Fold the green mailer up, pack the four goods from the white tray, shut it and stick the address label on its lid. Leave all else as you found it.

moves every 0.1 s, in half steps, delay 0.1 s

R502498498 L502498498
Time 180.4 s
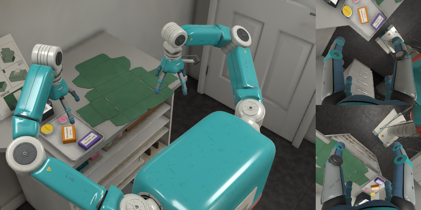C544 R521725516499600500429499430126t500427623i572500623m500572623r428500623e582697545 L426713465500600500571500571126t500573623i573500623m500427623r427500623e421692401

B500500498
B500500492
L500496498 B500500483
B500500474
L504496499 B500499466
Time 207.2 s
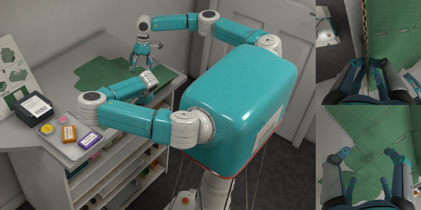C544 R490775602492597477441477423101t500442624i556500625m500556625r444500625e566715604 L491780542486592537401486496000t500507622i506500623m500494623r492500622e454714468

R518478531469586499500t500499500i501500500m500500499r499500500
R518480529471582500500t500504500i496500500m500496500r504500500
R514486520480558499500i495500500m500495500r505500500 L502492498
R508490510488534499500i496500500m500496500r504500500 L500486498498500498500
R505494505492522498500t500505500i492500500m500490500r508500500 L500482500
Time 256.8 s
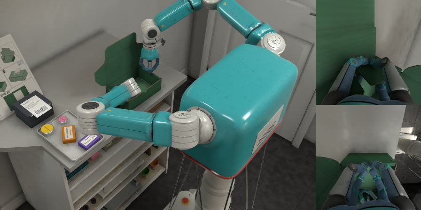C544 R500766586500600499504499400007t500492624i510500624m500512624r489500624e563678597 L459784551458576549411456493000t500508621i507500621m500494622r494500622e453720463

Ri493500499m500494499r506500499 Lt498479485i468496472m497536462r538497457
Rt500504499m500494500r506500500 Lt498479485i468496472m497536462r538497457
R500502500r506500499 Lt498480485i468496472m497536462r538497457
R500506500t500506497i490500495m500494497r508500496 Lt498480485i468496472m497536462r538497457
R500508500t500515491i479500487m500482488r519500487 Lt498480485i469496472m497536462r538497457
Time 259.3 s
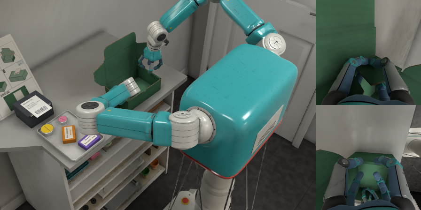C544 R500763586483597515504516401043t500472624i528500623m500528623r472500623e565668593 L458784552458577549410456493000t500508621i507500621m500494622r494500622e453720463

R502540498 Lt498480486i469495473m496536462r538497456
R502548498 Lt498480486i469495473m496536462r538497456
R502548500 Lt498480486i469495473m496536462r538497456
R502548500 Lt498480486i469495473m496536462r538497456
R502540500t500505500i496500500m500496500r505500500 Lt498480486i469495473m496536462r538497456
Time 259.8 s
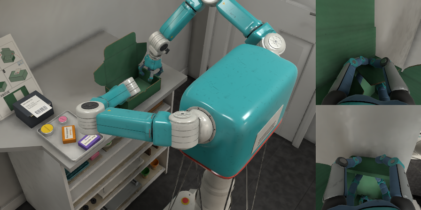C544 R500776586482597517503517402046t500470623i530500623m500530623r471500623e561675592 L458784552458577549410456493000t500508621i507500621m500494622r494500622e453720463

R502520498 Lt498480486i469495473m496536461r538497455
Rt500505500i496500500m500496500r505500500 Lt498480486i469495473m496536461r538497455
Rt500505500i496500500m500496500r505500500 Lt498480486i469495473m496536461r538497455
Rt500505500i496500500m500496500r505500500 Lt498480486i469495473m496536461r538497455
Rt500505500i496500500m500496500r505500500 Lt498480486i469495473m496536461r538497455
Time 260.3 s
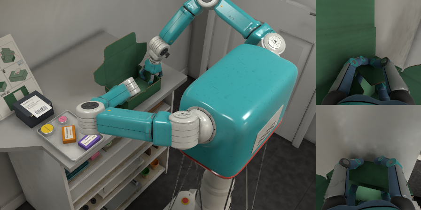C544 R501779586482597517503517402034t500477623i525500623m500525623r477500623e560677592 L458784552458577549410456493000t500508621i507500621m500494622r494500622e453720463

Rt500505500i495500500m500496500r506500500 Lt498480486i469495473m496536461r538497455
Rt500505500i495500500m500496500r506500500 Lt498481486i469495473m496536461r538497455
Rt500505500i495500500m500496500r506500500 Lt498481486i469495473m496536461r538497455
Rt500505500i495500500m500496500r504500500 Lt498481486i469495473m496536461r538497455
Rt500505500i495500500m500496500r501500499 Lt498481486i469495473m496536461r538497455
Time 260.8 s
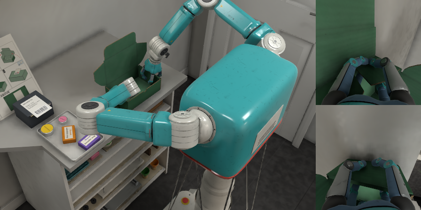C544 R501779586482597517503517402021t500485623i519500623m500520623r483500624e560677592 L458784552458577549410456493000t500508621i507500621m500494622r494500622e453720463

R502498500t500505500i495500500m500495500r500500499 Lt498481486i469495473m496536461r538497455
Rt500500499i495500500m500495500 Lt498481486i469495473m496536461r538497455
Rt500499499i495500500m500500499 Lt498481487i470495474m496536462r538497455
Ri495500500m500501500 Lt499487492i478498485m498527478r530498474
Rt500502499i497500498m500496498r504500498 Lt500497498i494499497m499508496r508499495
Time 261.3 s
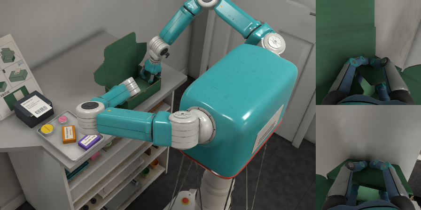C544 R501779586482597517503517402018t500486623i513500624m500517623r482500624e560677592 L458784552458577549410456493000t500508621i507500621m500494622r494500622e453720463

Rt500515492i480500487m500478488r521500488 Lt500501500i501500500m500499500r499500500
Rt500523485i470500475m500467477r532500477 Lt500502500i502500500m500498500r498500500
Rt500520487i471500478m500469479r530500480 Lt500503500i503500500m500497500r497500500
Lt500506500i505500500m500494500r494500500
Lt500517501i516500501m500482500r482500500
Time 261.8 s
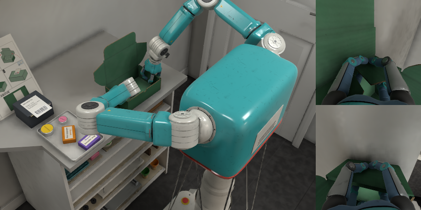C544 R501780586482597516503517402011t500490621i510500622m500514622r486500622e560677592 L458784552458577549411456493007t500511622i510500622m500490622r491500623e453720463

Lt500518501i520500501m500480500r481500500
Lt500510501i521500501m500478500r487500500
Lt500502500i520500502m500480501r495500500
L505496495t500498500i519500503m500482502
L509468488i518500504m500484503
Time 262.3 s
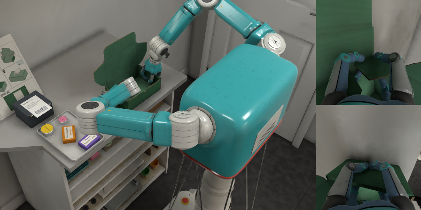C544 R501779586482597516503517402011t500490621i510500622m500514622r486500622e560677592 L458783552458576550411455492037t500527623i522500619m500476619r474500623e453720463

L512440482i515500504m500488504
L512420484500500500500i501500502m500502502e492450492
L509424479497500497500t500508500i499500500m500501501r492500500e489444483
L497440469489498487500i497500499m500503500
L482456453481496477500t500509500i500500499m500499500r492500500
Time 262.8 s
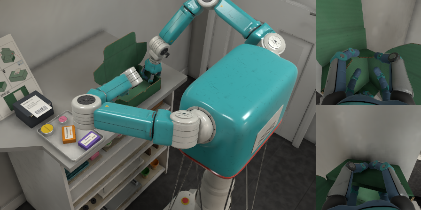C544 R501779586482597516503517402011t500490621i510500622m500514622r486500622e560677592 L460767547460578547410458493051t500529623i535500624m500465623r471500623e451710460

L470470440473494467500t500513500i509500500m500491500r487500500
L462478432468494462500t500506500i504500500m500496500r494500500
L461482430468494460500t500511500i511500500m500489500r488500500
L467484439471496465500t500516500i516500500m500484500r483500500
L483488465484498480500t500518500i519500500m500481500r481500500
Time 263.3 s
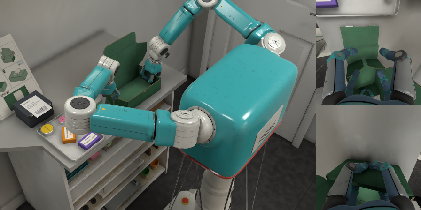C544 R501779586482597516503517402011t500490621i510500622m500514622r486500622e560677592 L451761528490597520401490496079t500547623i546500623m500454624r454500623e448700446

Lt500513500r486500500
hold
Ri473501479m501470478
hold
hold
L503498497
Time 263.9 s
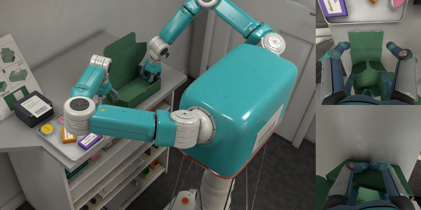C544 R501779586482597516503517402011t500490621i510500622m500514622r486500622e560677592 L451760527492598518400493495105t500559623i559500623m500441623r441500623e448700446

hold
hold
L492536500487502495500i501500500m500499500r499500500
L481574504476504490500t500503500i503500500m500496500r496500500
L482580508476504490500t500509500i509500500m500491500r491500500
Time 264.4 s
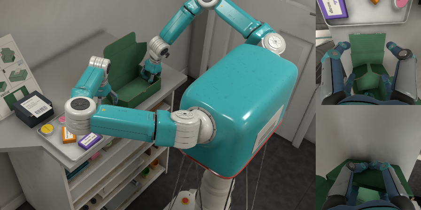C544 R501779586482597517503517402011t500490621i510500622m500514622r486500622e560677592 L450766527495599512400495497106t500560623i560500623m500440623r440500623e448701447

Ri473501479m501470478r528501480 L493562513481502494500
Ri473501479m501470478r528501480 L517532524
Ri473501479m501470478r528501480 L537510535496500499500r498500500
Ri473501479m501470478r528501480 L542500540e515498544
Ri473501480m502470478r528501480 L540498540
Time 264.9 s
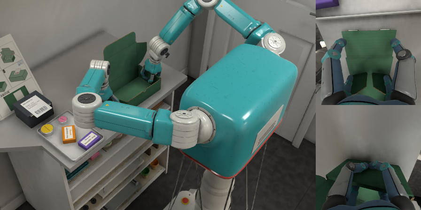C544 R501779586482597516503517402011t500490621i510500622m500514622r486500622e560677592 L454778534500600500400500499124t500569623i569500623m500432623r431500623e452709464

Ri473501480m502470478r528501480 L540496540
Rt501519487i471501478m502468476r530501478 L543496538
Rt501522484i468501473m501465471r533501473 L541496538m500497499
Rt501524481i466501468m501463467r536501469 L532496530r498500499
Rt501525480i464501466m501462465r537501467 L497496493m500495498
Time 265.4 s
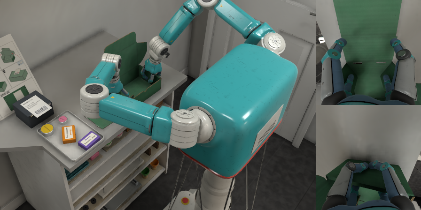C544 R501779586482597517503517402010t500491621i510500622m500514622r486500622e560677592 L463778544500600500400500499121t500569623i569500623m500434624r433500624e455710472

Ri464501466m501462464r537501467 L457496453r497500499
Ri464501466m501462464r537501467 L437496434m500496498r497500499
Rt501523483i466501470m502463468r535501471 L440496437
Rt501517488i473501479m502469477r528501479 L466498461m500501500r499500500
Rt501517489i473501480m502470478r528501480 L489498487r501500500
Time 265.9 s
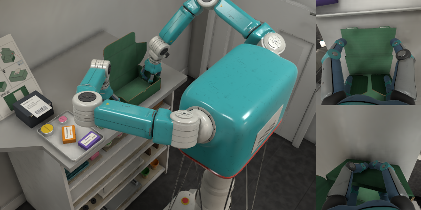C544 R501779586482597516503517402010t500491621i510500622m500514622r486500622e560677592 L451778532500600500400500498126t500569623i569500623m500429622r430500623e451709462

Rt501517489i473501480m502470478r528501480 Lm500502501
Rt501517489i473501480m502470478r528501480
Ri473501480m502470478r528501480
Ri473501480m502470478r528501480
Ri473501480m502470478r528501480
Rt501518488i473501480m502469477r528501480 L495490493505500495500t500495500i495500500m500506500r506500500
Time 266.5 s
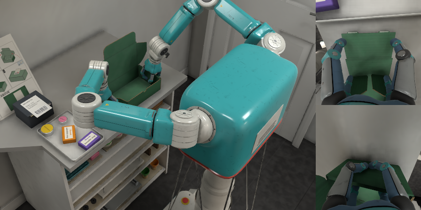C544 R501779586482597516503517402010t500490621i510500622m500514622r486500622e560677592 L451778531500600500400500499124t500569623i569500623m500431623r432500623e451709461

Rt501518488i473501480m502469477r528501480 L484474480521500480500
Rt501518488i473501480m502469477r528501480 L473462467534500467500t500490500i489500500m500511500r511500500
Rt501518488i473501480m502469477r528501480 L467456464539500462500t500490500i489500500m500510500r506500500
R502496500500500502500t501518488i473501480m503469477r528501480 L467458466540502460500i488500500m500512500r510500500
R503496503494500507500t501518488i473501480m503469477r528501480 L465464465540500460500t500494500i488500500m500512500r513500500
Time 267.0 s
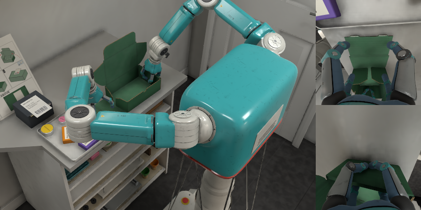C544 R501779586482597516503517402010t500490621i510500622m500514622r486500622e560677592 L446771526520596521402521501104t500559623i558500623m500442623r441500623e448710444

R505496505489500512500t501517488i473501480m503469477r528501480 L467484466534500467500t500495500i490500500m500510500r513500500
R507494504487500513500t501517489i473501480m503469477r528501480 L476518472521500480500t500494500i495500500m500505500r505500500
R509494504487500513500t501517489i473501480m503469477r528501480 L487536483510500490500t500493500i496500500m500504500r504500500
R507496506487498513500t501517489i473501480m503469477r528502480 L495524493t500499500i497500500m500503500r503500500
R505496503488500509500t501517489i473502480m503469477r528502480 L507506506t500492499i481500497m500519497r520500497
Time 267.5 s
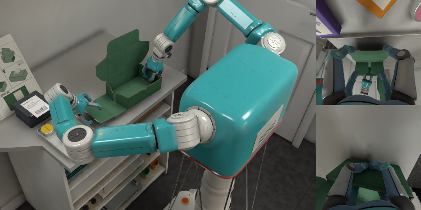C544 R501779587473596508502508400010t500491621i510500622m500514622r486500622e565676597 L439771519542579544410543510082t500549623i547500623m500454623r453500623e449719432

R502494500494500507500t501517489i473502480m503469477r528502480 L525498524t500498500i499500500m500501500r501500500
Rt501517489i473502480m503469477r528502480 L541500538t500497500i498500500m500502500r502500500
Rt501517489i473502480m503469477r528502480 L546502543i508500501m500491501r491500501
R500496498503500497500t501517489i473502480m503469477r528502480 L541502536
R499498496510500490500t501517489i473502480m503469477r528502480 L524498520i504500500
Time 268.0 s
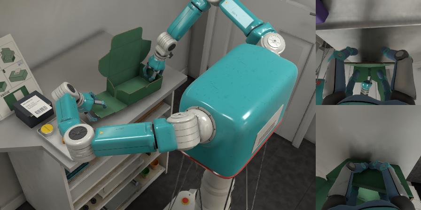C544 R502779587468595503502503400010t500491621i510500622m500514622r486500622e568677600 L446773526543579544410543510072t500545623i541500623m500459623r459500623e449720436

R494500490516500483500t501517489i473502480m503469477r528502480 L509494506m500498500
R492500488519500482500t501519487i471502477m503468474r529502478 L504492501
R494500490516500483500t501521484i468501473m503465470r532501474 L509482506
R499498496510500490500t501524482i465501469m502462466r535501470 L522462521
Rt501525480i464501466m502461463r536501468 L536446533
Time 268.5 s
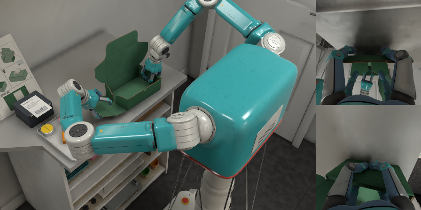C544 R500779586482597516503517401010t500490621i510500622m500514622r486500622e560677592 L450771531542579544410543509076t500545623i544500623m500455623r455500623e449719439

Rt501525480i464501466m502461463r536501468 L545444539
Rt501525481i465501468m502461464r536501469 L546450541
Rt501521485i469501474m503465470r532501474 L548456544t500499499
Rt501517489i474502481m503469477r527502481 L551464546
Rt501517489i474502481m503469477r527502481 L554474551t500498499
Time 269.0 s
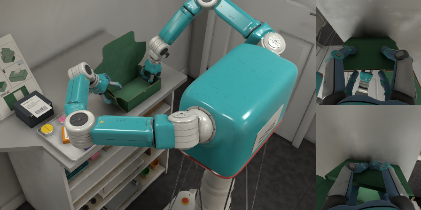C544 R501779586482597517503517402010t500491621i510500622m500514622r486500622e560677592 L460759541542579544410543509077t500546623i545500623m500455623r455500623e448714446

Rt501517489i473502479m503469476r527502481 L546482543t500498500
Rt501517488i473502479m503469476r527502481 L524490522
Rt501517488i473502479m503469476r527502481
Rt501517488i473502479m503469476r527502481 L502498498
Rt501517489i472502479m503469476r527502481
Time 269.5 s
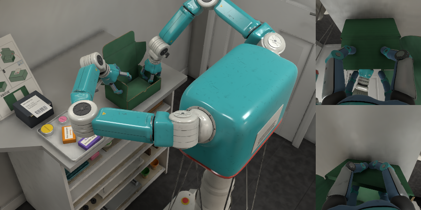C544 R501779586482597517503517402010t500490622i510500622m500514622r486500622e560677592 L468755550542579544410543509076t500545623i545500623m500455623r455500623e449712454

Rt501517489i472502479m503469476r527502481 L492502490t500498501
Rt501517489i472502479m503469476r527502481 L467510466
Rt501517489i472502479m504469476r527502481 L443514444502500500500
Rt501517489i472502479m504469476r527502481 L433506436505500505500
Rt501519488i471502477m503467474r528502480 L431494433508500508500
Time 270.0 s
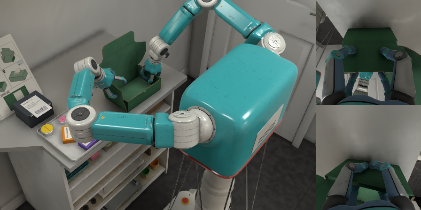C544 R501779586482597517503517402011t500490622i510500622m500514622r486500622e560677592 L462757543542579545410543510074t500543624i545500623m500455623r455500623e448713448

Rt501519487i470502476m503467473r529502479 L431486431511500513500t500501499
Rt501517489i472502479m504469476r527502482 L433492432511500513500t500498499i498500500m500502500r502500500
Rt501517489i472502479m504469476r527502482 L440518437504500511500t500494499i492500499m500508499r508500499
Rt501519487i471502476m504467473r528502479 L447546445498500510500t500497500i495500500m500504500r505500500
Rt501521484i468501472m503464469r531502475 L452562450494498509500t500492499i488500499m500512499r512500499
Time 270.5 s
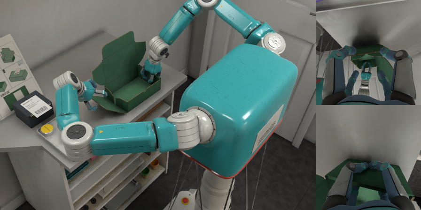C544 R501779586482597517503518402010t500490622i510500622m500514622r486500622e560677592 L443758525534579551406533512071t500541623i543500623m500457623r457500623e448713430

Rt501521485i467501472m503464469r532502475 L464560461494498507500t500500501i500500501m500500501r500500501
Rt501517489i472502479m504468476r526502482 L492548488495500505500
Rt501517489i472502479m504469476r526502482 L517532514500500502500t500506501i507500501m500493501r493500501
R502498500t501518487i471502476m504467473r528502479 L529514527505500495500t500504500
Rt501519487i470502476m504467473r528502479 L532494530508502492500t500505500i505500500m500495500r495500500
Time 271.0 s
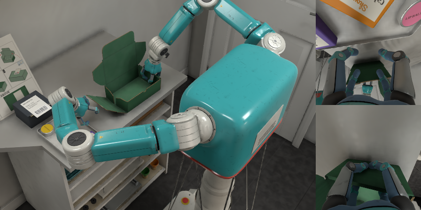C544 R501780586482597517503517402010t500490622i510500622m500514622r486500622e560677592 L438773520530582548405529511067t500540624i540500624m500460624r460500623e449719428

Rt501517489i472502479m504468476r526502482 L534470532510502492500
Rt501517489i472502479m504468476r526502482 L535454535
Rt501517489i472502479m504468475r526502482 L539450536495498505500
Rt501517489i472502479m504468475r526502482 L543456536484498515500r498500500
Rt501517489i472502479m504468475r526502482 L545462539479496522500
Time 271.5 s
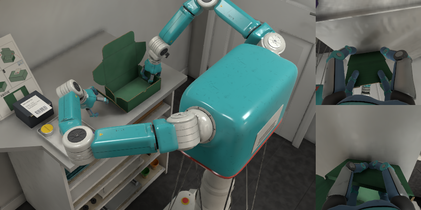C544 R501780586482597517503517402010t500490622i510500622m500514622r486500622e560677592 L447765529531581549405530511075t500544624i544500623m500456623r457500623e448714435

Rt501517488i472502478m504468475r526502482 L543468538479496522500
Rt501517488i472502478m504468475r526502482 L541476538482496516500
Rt501517488i472502478m504468475r526502482 L541484536490498510500
Rt501517489i472502478m504468475r526502482 L541492536497500503500
Rt501517489i472502478m504468475r526502482 L534498530502500498500
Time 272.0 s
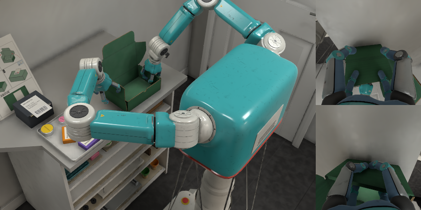C544 R501780586482597517503517402010t500490621i510500622m500514622r486500622e560677592 L457759539518591537402517505075t500544624i544500623m500456623r456500623e448707447

Rt501517489i472502478m504468475r526502482 L519498517
Rt501520486i469502474m504465471r529502478 Lm500498500
Rt501522483i466501469m504463466r532502474 L502496500m500497500
Rt501525481i463501465m503461462r535501470 Lm500496500
Rt501524481i465501468m503461462r535501470 L507502506503500497500
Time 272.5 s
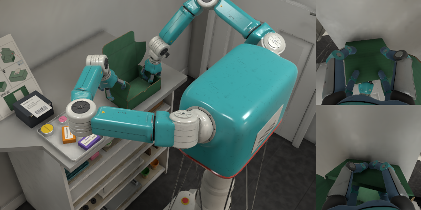C544 R501780586482597517503517402010t500490621i510500622m500514622r486500622e560677592 L461759543518591538402518505073t500544624i544500623m500458623r455500623e449707451

Rt502524481i465501468m503461462r535501470 L516516520506502493500m500495500e503514515
Rt502524481i465501468m503461462r535501470 L522530528506502493500m500495500e505518524
Rt502524481i465501468m503461462r535501470 L519540523500500502500m500495500e506518526
Rt502524481i465501468m503461462r535502470 L515548514489496512500
Rt502524481i465501468m503461462r535502470 L513554507476494523500
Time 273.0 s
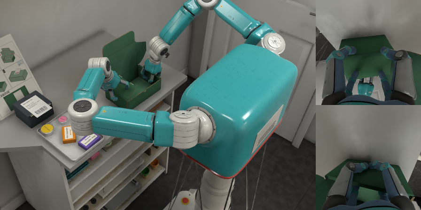C544 R501780586482597517503517402010t500491621i510500622m500514622r486500622e560677592 L465765548521589540402520507076t500544624i544500623m500455623r455500623e449710455

Rt502521486i469502475m504464469r531502477 L508554502468494534500
Rt502516489i474502481m505469475r525502482 L499550494463492539500
Rt502517490i474502481m505469476r525502483 L494540488465492535500t500493500i493500500m500507501r507500500
Rt502517489i471502478m505468474r525502483 L494518492481496522500t500488500i488500500m500512501r512500500
Rt502517489i471502478m505468474r525502483 Lt500488500i488500500m500500501r512500500
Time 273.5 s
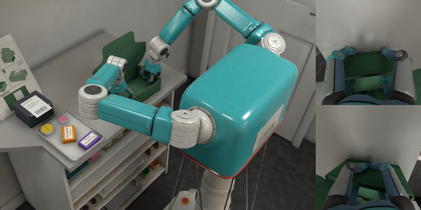C544 R501780586482597516503517402010t500490622i510500622m500514622r486500622e560677592 L465780547492599511400492498075t500541624i542500624m500453623r458500623e456708473

Rt502518487i470502476m504466472r527502481 Lt500487500i487500500m500498500r512500500
Rt502521485i467502471m504464468r530502477 Lt500487499i487500499r500500499
Rt502523482i464501467m504462463r533502473 Lt500487499i487500499r498500499
Rt502524481i464501466m504461462r535502471 Lt500487499i487500499
Rt502524481i465502468m504461462r535502470 Lt500493500m500502500r503500500
